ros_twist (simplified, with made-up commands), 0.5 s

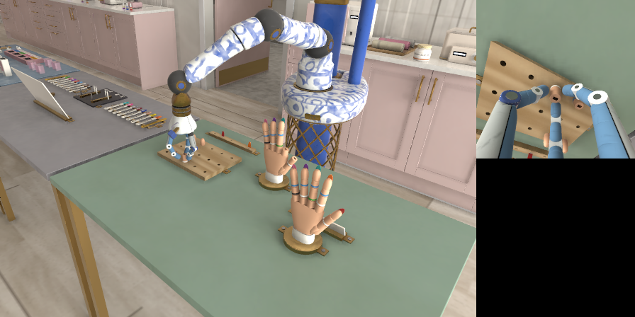R 550 -332 42, 0 0 -100, -37 -93 -1, 26, tips 0 -21 146, 18 11 147, -18 11 146. Base. Camera 1477 210 622, -82 -31 -49, -36 93 2

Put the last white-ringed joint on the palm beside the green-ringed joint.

twist: {linear: {x: 0.000, y: 0.000, z: 0.000}, angular: {x: 0.00, y: 0.00, z: 0.00}}
gripper: {position: 0.001}
thumb: {thumb_x: 0.000, thumb_y: 0.015, thumb_z: 0.000}
index: {index_x: -0.017, index_y: -0.011, index_z: 0.000}
middle: {middle_x: 0.013, middle_y: -0.007, middle_z: 0.001}
cmd_vel: {linear: {x: 0.000, y: 0.000}, angular: {z: 0.000}}
